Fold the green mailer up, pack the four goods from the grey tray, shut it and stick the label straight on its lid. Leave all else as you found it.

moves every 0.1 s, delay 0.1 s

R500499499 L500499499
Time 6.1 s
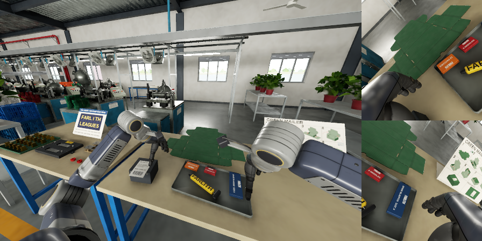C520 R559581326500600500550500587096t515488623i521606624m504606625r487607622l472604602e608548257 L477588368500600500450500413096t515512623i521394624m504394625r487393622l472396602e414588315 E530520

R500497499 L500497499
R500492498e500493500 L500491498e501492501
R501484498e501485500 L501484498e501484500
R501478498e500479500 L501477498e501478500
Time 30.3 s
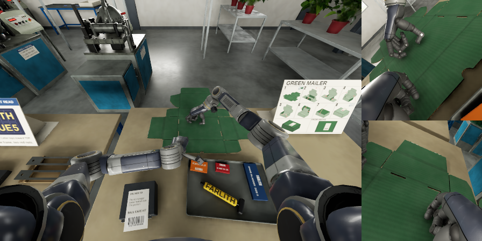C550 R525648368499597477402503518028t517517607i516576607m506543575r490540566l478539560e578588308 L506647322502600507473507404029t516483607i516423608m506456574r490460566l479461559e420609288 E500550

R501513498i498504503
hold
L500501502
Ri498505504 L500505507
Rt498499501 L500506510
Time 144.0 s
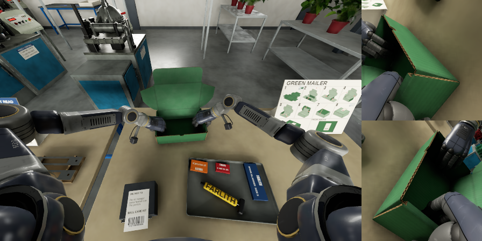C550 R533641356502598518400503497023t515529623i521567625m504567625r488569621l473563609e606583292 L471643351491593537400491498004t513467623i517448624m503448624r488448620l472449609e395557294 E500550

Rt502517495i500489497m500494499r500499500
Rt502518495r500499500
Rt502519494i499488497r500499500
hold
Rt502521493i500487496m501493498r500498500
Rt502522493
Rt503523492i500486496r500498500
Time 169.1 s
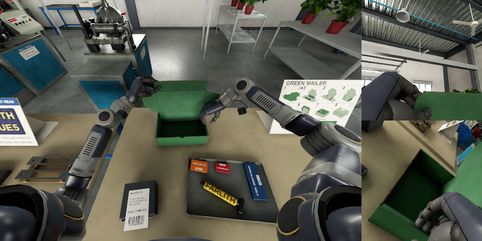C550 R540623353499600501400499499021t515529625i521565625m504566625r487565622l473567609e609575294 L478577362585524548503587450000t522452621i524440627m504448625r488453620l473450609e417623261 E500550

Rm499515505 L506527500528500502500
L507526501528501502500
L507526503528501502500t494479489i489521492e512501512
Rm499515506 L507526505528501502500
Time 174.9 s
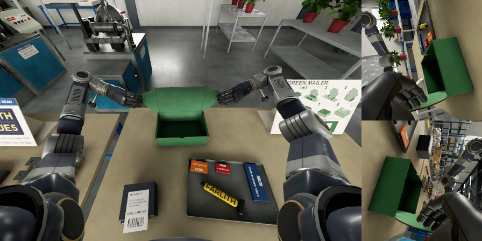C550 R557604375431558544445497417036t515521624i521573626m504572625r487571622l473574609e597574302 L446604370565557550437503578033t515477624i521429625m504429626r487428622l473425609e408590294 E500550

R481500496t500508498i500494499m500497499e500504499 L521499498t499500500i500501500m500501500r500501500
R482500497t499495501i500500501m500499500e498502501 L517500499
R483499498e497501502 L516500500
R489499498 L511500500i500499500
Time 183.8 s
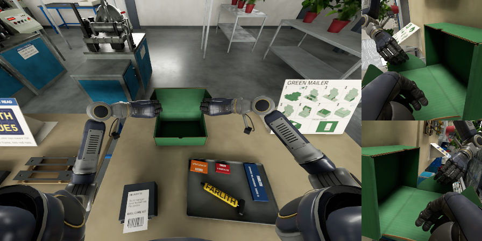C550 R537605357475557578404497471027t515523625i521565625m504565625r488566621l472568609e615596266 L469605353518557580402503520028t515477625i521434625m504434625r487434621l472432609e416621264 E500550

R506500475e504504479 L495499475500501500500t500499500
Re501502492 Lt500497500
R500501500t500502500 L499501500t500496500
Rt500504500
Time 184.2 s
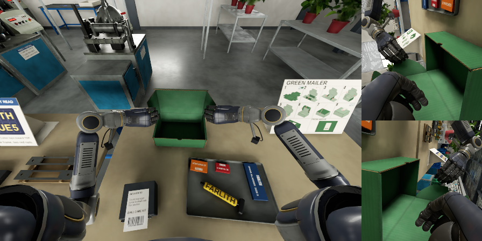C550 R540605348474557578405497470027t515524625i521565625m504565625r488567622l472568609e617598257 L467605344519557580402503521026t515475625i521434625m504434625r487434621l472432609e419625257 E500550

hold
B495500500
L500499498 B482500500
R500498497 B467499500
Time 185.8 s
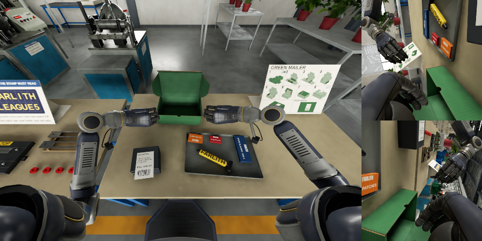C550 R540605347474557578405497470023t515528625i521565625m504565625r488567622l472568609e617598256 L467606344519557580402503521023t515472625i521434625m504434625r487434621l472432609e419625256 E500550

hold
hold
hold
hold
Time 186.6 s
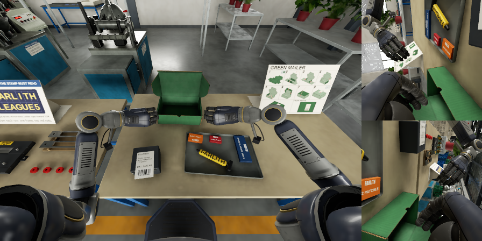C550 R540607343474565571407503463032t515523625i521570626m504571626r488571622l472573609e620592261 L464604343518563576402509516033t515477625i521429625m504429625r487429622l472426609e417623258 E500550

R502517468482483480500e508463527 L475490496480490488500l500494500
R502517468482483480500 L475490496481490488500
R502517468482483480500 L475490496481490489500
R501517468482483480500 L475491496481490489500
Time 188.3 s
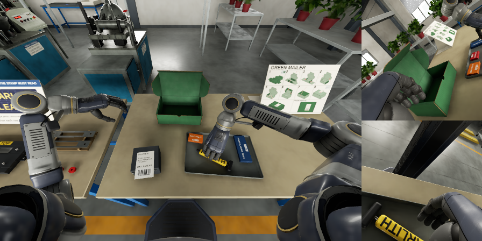C550 R543626311507599512452514413045t515517625i521577625m504577625r488577622l472579609e613571289 L435595337537591521422542455049t515485625i521421625m504421625r487421621l473418609e402612262 E500550

R499532500491500505500e493521501
R499531500493499504500e493518501
R500525500496500503500e495514500
R500519499
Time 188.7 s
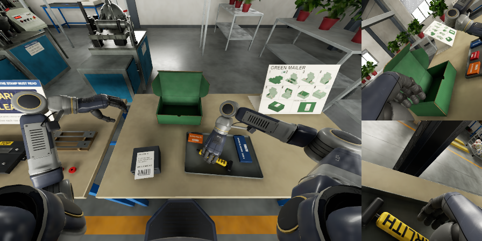C550 R542638310501600501452502412045t515517625i521577625m504577625r488577622l472579609e610578289 L435595337537591521422542454049t515485625i521421625m504421625r487421621l473418609e402612262 E500550

R500512499500500500500
hold
hold
hold
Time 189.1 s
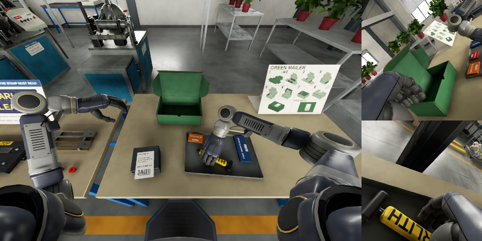C550 R542643311500600500452500412045t515517625i521576625m504577625r488577622l472579609e610581289 L435595337537591521422542455049t515485625i521421625m504421625r487421621l473418609e402612263 E500550

Rt500510500i500491500m500492500r500491500l500491500
Rt500514500i500488500m500488500r500487500l500487500
Ri500487500m500488500r500487499l500488500
Rt500505499i500497499m500499500r500494499l500495500
Rt501514497i500495499m500498499r500496500l500496500
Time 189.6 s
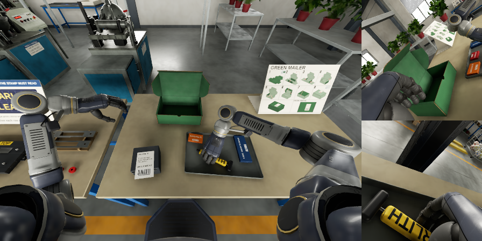C550 R542643311500600500452500412029t515522626i521566626m504566625r488566622l472567609e610580289 L435595337537591521422542455049t515485625i521421625m504421625r487421621l473418609e402612263 E500550

Rt501521495i500492498m500496499
Rt501522495i500491498m500494499r500496500l500496500
Rt501519495i500491498r500496499
Rt501519494i500491497r500496498l500498500
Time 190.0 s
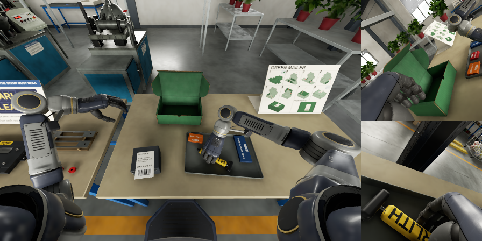C550 R542643311500600500452500412021t515527625i521564625m504564625r487563622l472562609e610580289 L435595337537591521422542455049t515485625i521421625m504421625r487421621l473418609e402612262 E500550

hold
hold
Rr501497499
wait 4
R500498498
R500493498
R500484499
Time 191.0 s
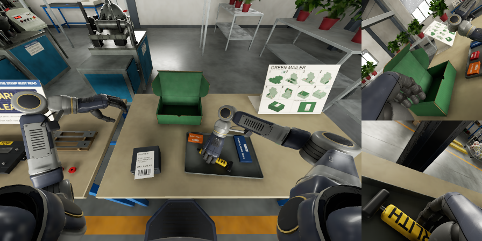C550 R542643311500600500452500412021t516528624i521564625m504564625r488563622l472561609e610580289 L435595337537591521422542455049t515485625i521421625m504421625r487421621l473418609e402612262 E500550

R500473499
R500474499e503487502
R501487499
hold
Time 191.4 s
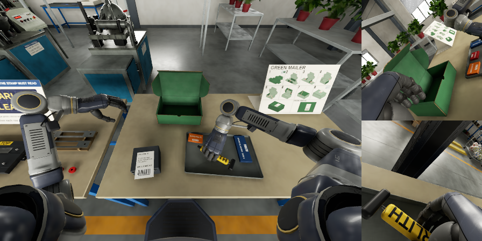C550 R542634311500600500452500412021t516528624i521564625m504564625r488562622l472561609e611576289 L435595337537591521422542455049t515485625i521421625m504421625r487421621l473418609e402612262 E500550

R500500499
Rt500518495i499490497m500496498
R499486501500502500500
R497461505500506500500e502484503
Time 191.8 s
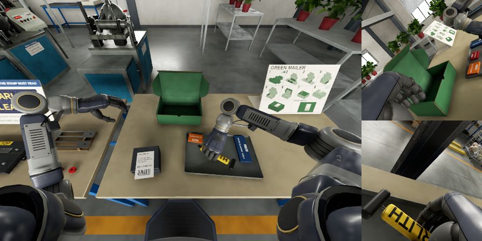C550 R542631311500600500451500413021t516528624i521564625m504563625r488562622l472561609e611575289 L435595337537591521422542454049t515485625i521421625m504421625r487421621l473418609e402612262 E500550

R493454511500514500500e503479503
R488470520500524500500e502486502
R485487527500531500500e501497500
R484495529500534500500e501500499
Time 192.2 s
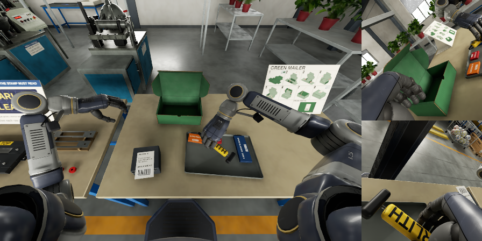C550 R538618318500600500430500428021t516528624i521564625m504563625r488562622l472561609e612570290 L435595337537591521422542455049t515485625i521421625m504421625r487421621l473418609e402612263 E500550

R484498529500534500500e501500499
R484498529501534500500
R483497529501533501500
R484497528501533501500e499495502
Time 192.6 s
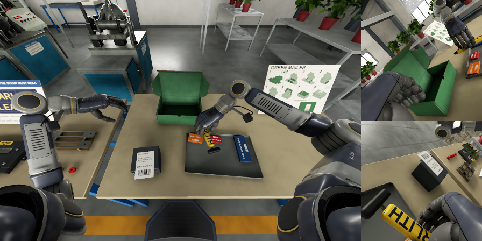C550 R531617330500600500404500472021t516528624i521564625m504563625r488562622l472561609e612569290 L435595337537591521422542455049t515485625i521421625m504421625r487421621l473418609e402612262 E500550

R484498528501534500500e498490504
R484498528501534500500e496486507
R483497529501533500500e492484511
R483497529501533500500e491480512
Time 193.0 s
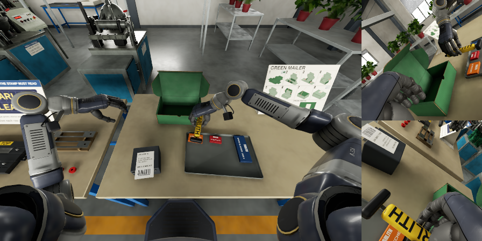C550 R524616343500600499402500522021t516528624i521564625m504563625r488562622l472561609e611565292 L435595337537591521422542454049t515485625i521421625m504421625r487421621l473418609e402612262 E500550

R483498528501534500500e487476515
R484498528501534500500e482475517
R483497528501533500500e475474520
R483497528501533500500
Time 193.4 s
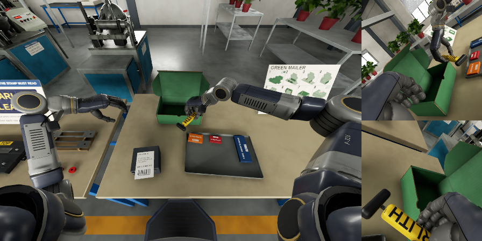C550 R516615358500600499429501570021t516528624i521564625m504563625r488562622l472561609e602553301 L435595337537591521422542454049t515485625i521421625m504421625r487421621l473418609e402612262 E500550

R484497529501534500500
R484497529501534500500
R484499529501534500500e456493522
R484501529501534499500e450496521
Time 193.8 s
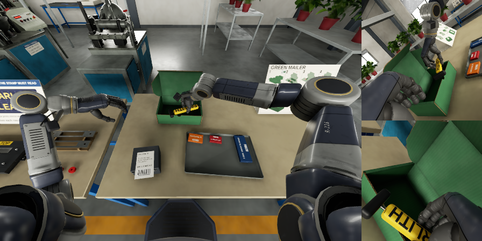C550 R509614369499600499466500594021t516528624i521564625m504563625r488562622l472561609e591549308 L435595337537591521422542455049t515485625i521421625m504421625r487421621l473418609e402611262 E500550

R487511524501529499500e455506517
R491527516501520499500t499518495m501496499r500498499e465516512
R496538509501511499500e478522507
R499543503e487525504
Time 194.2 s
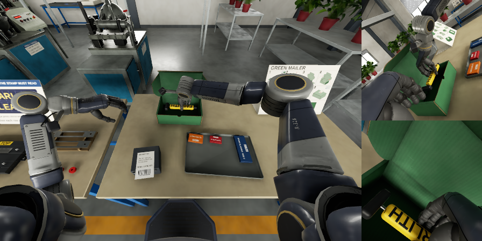C550 R504622378500600500503500600021t516528624i521564625m504564625r488563621l472561609e573551315 L435595337537591521422542454049t515485625i521421625m504421625r487421621l473418609e403612262 E500550

R501540499e492523502 Le500500501
R501535498e494521501
R501527499e495515500
R501520499
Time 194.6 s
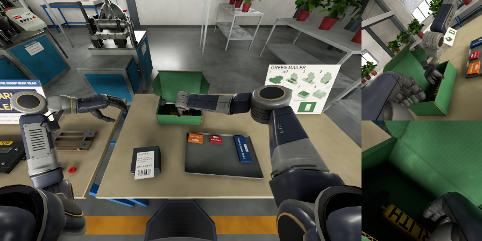C550 R504639379500600500504500600021t515528624i521564625m504564625r488563621l472561609e569560316 L435595337537591521422542455049t515485625i521421625m504421625r487421621l473418609e402611262 E500550

R501512499
hold
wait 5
R502499499
hold
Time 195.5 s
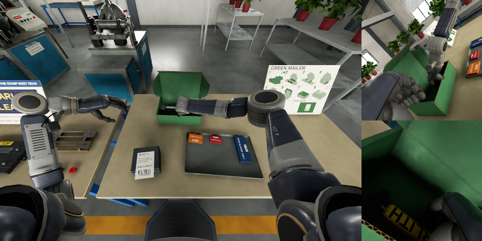C550 R504644379500600500504500600021t515528624i521564625m504564625r488563621l472561609e568564316 L435595337537591521422542454049t515485625i521421625m504421625r487421621l473418609e403612262 E500550

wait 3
Rt499513497i500492498r500498500
Rt500504499i500497499m500499499r500499500
Rt500499500i500501500m500501500r500501500l500501500
Rt500498500i500502500m500502500r500502500l500503500
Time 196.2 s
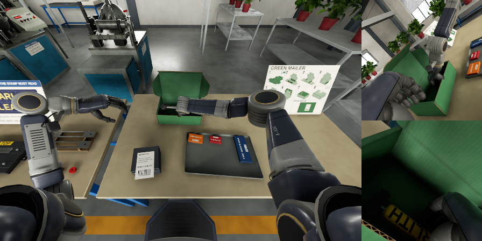C550 R504644379500600500504500600023t515526625i521565625m504564625r487563622l472561609e568564316 L435595337537591521422542455049t515485625i521421625m504421625r487421621l473418609e403612262 E500550

Rt500497500i500504500m500504500r500504500l500504500
Rt500496500i500504500m500505500r500505500l500505500
Rt500495500i500505500m500506500r500507500l500510500
Ri500504500l500509500
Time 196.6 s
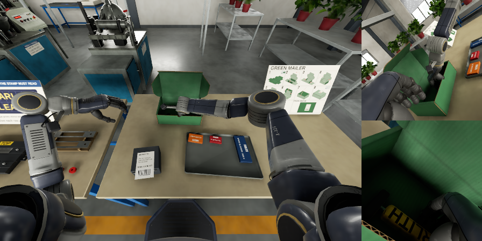C550 R504644379500600500504500600030t515523625i521569625m504569625r487568622l473566609e568564316 L435595337537591521422542455049t515485625i521421625m504421625r487421621l473418609e403612262 E500550

Rl500507500
hold
Rr500501500
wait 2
Rt500500499
hold
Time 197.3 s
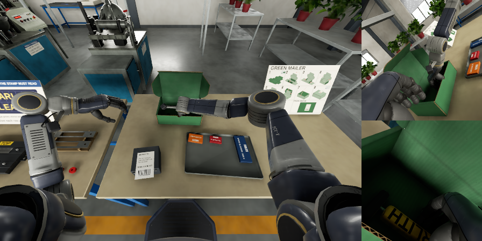C550 R504644379500600500504500600036t515521624i521572625m504572625r487573622l473575609e568564316 L435595337537591521422542455049t515485625i521421625m504421625r487421621l473418609e403612262 E500550

hold
R501495499
R501475499
R501454499e508475500
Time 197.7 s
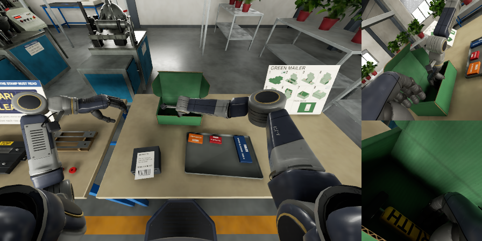C550 R504640378500600500504500600036t515521624i521572625m504572625r487573622l473575609e569562315 L435595337537591521422542454049t515485625i521421625m504421625r487421621l473418609e403612262 E500550

R501444499t500500501e506469499
R504445497500498500500t500495501i500506500m500506500r500505500l500505500e509470497
R517457487499491500500t500487500i500514500m500514500r500512500l500514500
R533471478498483499500t500482500i500519500m500517500r500515500l500516499
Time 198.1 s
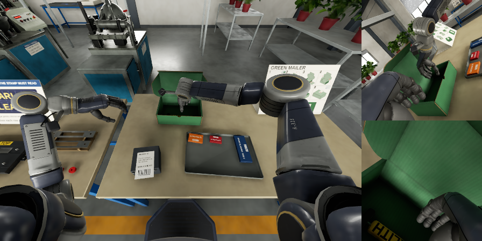C550 R505619378500600501501499600042t515518624i521575625m504575625r487576622l473578609e572551315 L435595337537591521422542455049t515485625i521421625m504421625r487421621l473418609e403612262 E500550

R546490469498475499500m500514500r500514500e561490473
R553503464497471498500r500509500l500505498
R556509461497469498500
R555510461497469498500l500502499e556510454
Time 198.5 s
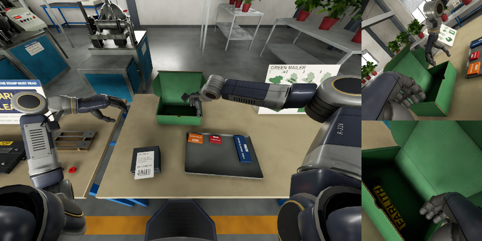C550 R525615364504600498465503593075t515502624i521592625m504592625r487592622l473592608e596546304 L435595337537591521422542455049t515485625i521421625m504421625r487421621l473418609e402612262 E500550

R555510461497469498500e550515450
R555511461497469499500e541521450
R555510461497468499500e534527449
R555510461498468498500e526526452
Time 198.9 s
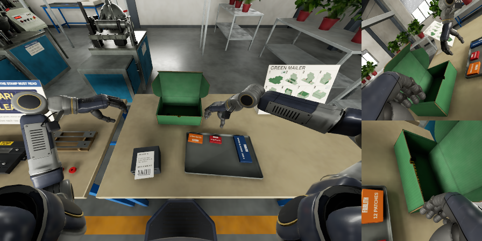C550 R549620348508600497427508568076t515501624i521592625m504592625r487593622l473591608e618552282 L435595337537591521422542455049t515485625i521421625m504421625r487421621l473418609e402612262 E500550

R554510461498469498500e518523457
R554511461497469498500e513520461
R555511461497469498500e508516468
R551510463497471498500e506507473
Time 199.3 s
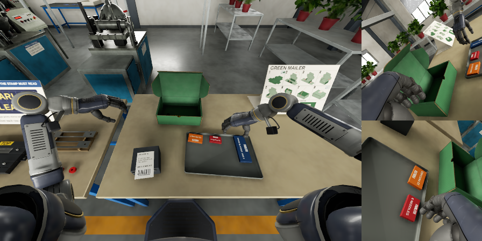C550 R573624331512599499404512527076t515501624i521592625m504592625r487593622l473591608e628562262 L435595337537591521422542455049t515485625i521421625m504421625r487421621l473418609e402612262 E500550

R532506477498481499500e502504488
R512502491e500502498
R501501498
hold
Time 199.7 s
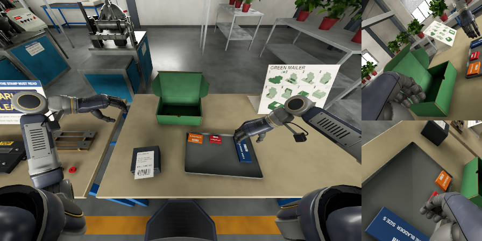C550 R584626324513599500401513505076t515501624i521592625m504592625r487593622l473591608e629564254 L435595337537591521422542455049t515485625i521421625m504421625r487421621l473418609e402612263 E500550

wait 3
R500500499
hold
hold
R500516499500500505500
R501531499500500509500
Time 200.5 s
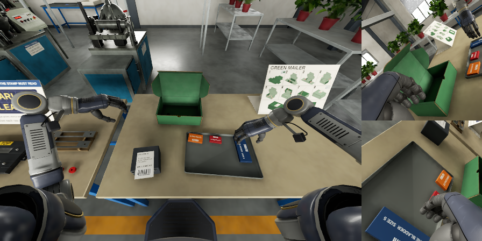C550 R584627324513599500401513505076t515501624i521592625m504592625r487593622l473591608e629567254 L435595337537591521422542455049t515485625i521421625m504421625r487421621l473418609e402612263 E500550

R501534498500500509500e496528496
R501528498500501507500e496520499
R500521499e497513500
R500515499
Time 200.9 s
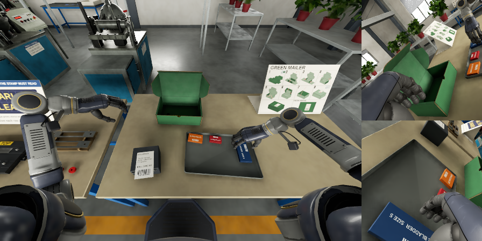C550 R584640323501600499400501506076t515501624i521592625m504592625r487593622l473591608e627575253 L435595337537591521422542454049t515485625i521421625m504421625r487421621l473418609e402612263 E500550

R499508499
hold
hold
Rt500504500i500495500m500495501r500497500l499496501
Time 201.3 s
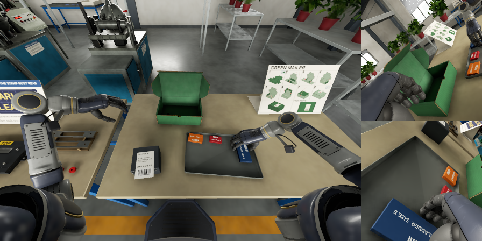C550 R584644323500600500400500506075t515501624i521592625m504591625r487593622l473591608e627577253 L435595337537591521422542455049t515485625i521421625m504421625r487421621l473418609e402612263 E500550

Rt500512500i500487500m500488501r500489500l499488501
Rt500512500i500487500
Rt500511500i500494500m500488500r500489500
Rt500499500m500493500r500495500l500501499
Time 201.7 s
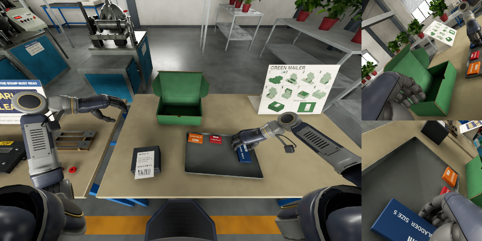C550 R583643323500600500400500506058t515511624i521581625m504586626r487583622l473579610e627578253 L435595337537591521422542455049t515485625i521421625m504421625r487421621l473418609e402612263 E500550

R503502499500500499500t500505500i500496500m500500499r500499499
Rt501512499i500492500m500501500r500498499
Rt501518498i500490499m500499500
Rt501516498m500497500
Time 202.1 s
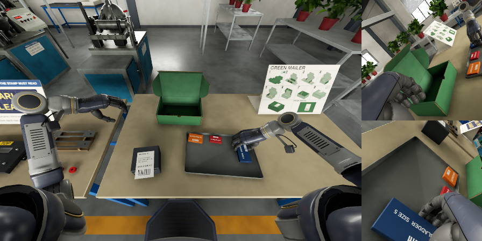C550 R584643323500600500400500506055t515513624i521581625m504585625r487582621l473580609e627578253 L435595337537591521422542455049t515485625i521421625m504421625r487421621l473418609e402612263 E500550

Rt501517498i500487499m500494500l500498500
hold
hold
Rm500497500
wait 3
R501501499
R501496499
R501490499
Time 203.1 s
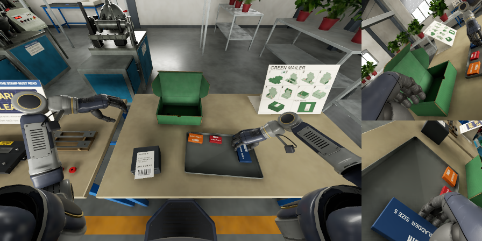C550 R584643323500600500400500506054t515513624i521581626m504583625r487582621l473579609e627578253 L435595337537591521422542455049t515485625i521421625m504421625r487421621l473418609e402612263 E500550

R500478500
R500471499e504483500
R500479499e503487500
hold
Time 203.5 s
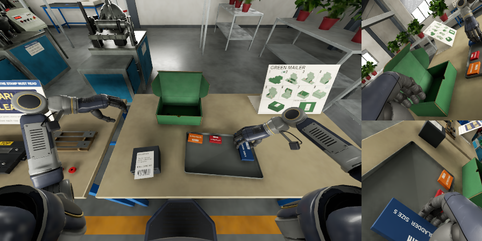C550 R584636323500600500400500506054t515513624i521581626m504582625r487582621l473579609e628573252 L435595337537591521422542455049t515485625i521421625m504421625r487421621l473418609e402612263 E500550

hold
R500500499
R499495499
R495472502500502500500t500517497i499487498r501497500
